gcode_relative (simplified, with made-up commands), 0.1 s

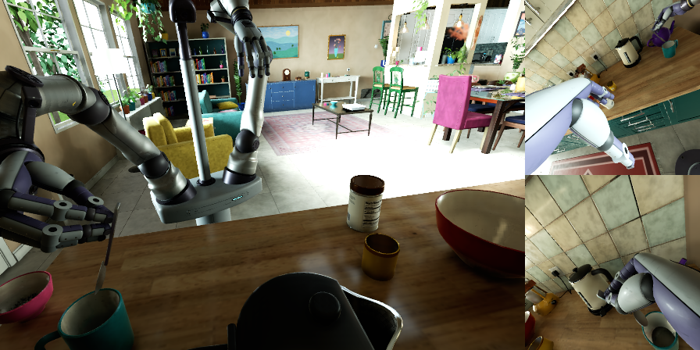R 706 -357 246, 43 76 -49, 87 -50 -2, 0, tips 15 47 135, 23 55 138, 5 58 139, -12 52 134. L 309 85 385, 0 0 -100, -99 13 0, 106, tips 17 12 136, 28 -115 137, 5 -116 138, -18 -116 134. Camera 1046 -317 415, -79 46 -41, 52 85 -5

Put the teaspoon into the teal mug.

T1 G91 G1 X0.4 Y-6.0 Z1.8 A1.2 B-0.2 C-0.2 S0.0
